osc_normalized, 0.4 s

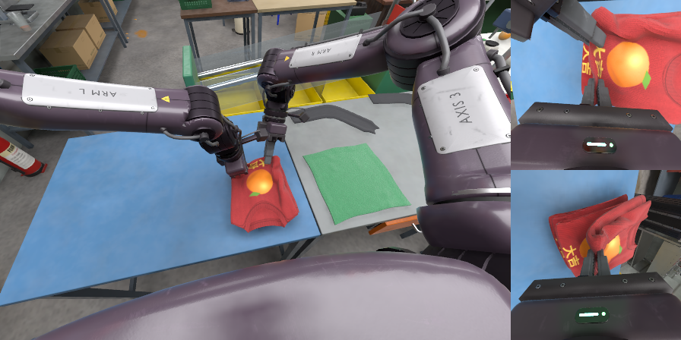R 479 -133 120, -51 26 -82, -85 1 53, 6. L 471 -56 120, 23 -26 -94, -97 1 -24, 6. Base. Camera 126 -16 613, 54 -12 -83, -22 -98 0

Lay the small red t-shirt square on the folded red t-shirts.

[0.053, -0.002, -0.039, 0.000, 0.000, 0.000, 0.92, 0.054, 0.003, -0.035, 0.011, 0.046, -0.002, 0.92, 0.000, 0.000, 0.000]
